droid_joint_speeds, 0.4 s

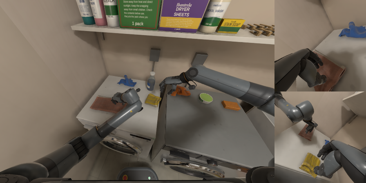R joints 50 77 -52 109 107 -48 -30, 570 -197 1025, 2 11 -99, 45 89 10, 31, tips 17 23 124, 26 71 125, 6 71 124, -15 71 121. L joints 26 15 -45 95 -16 -110 100, 559 127 919, 12 8 -99, -53 -84 -13, 32, tips 16 -23 123, 26 -71 125, 6 -71 124, -15 -71 121. Torso joints 721. Base. Head 0 46. Camera 131 0 1477, 70 0 -72, 0 -100 0

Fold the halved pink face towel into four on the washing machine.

[0.00, 0.00, 0.00, 0.00, 0.00, 0.00, 0.01, 0.67, 0.000, 0.000, 0.000, 0.000, 0.000, 0.000, 0.000, 0.000, 0.000, 0.000, 0.000, 0.000, 0.04, -0.20, -0.08, -0.28, -0.07, -0.10, 0.41, 0.67, 0.000, 0.000, 0.000, 0.000, 0.000, 0.000, 0.000, 0.000, 0.000, 0.000, 0.000, 0.000, 0.000, 0.000, 0.000, 0.000, 0.00, 0.00]
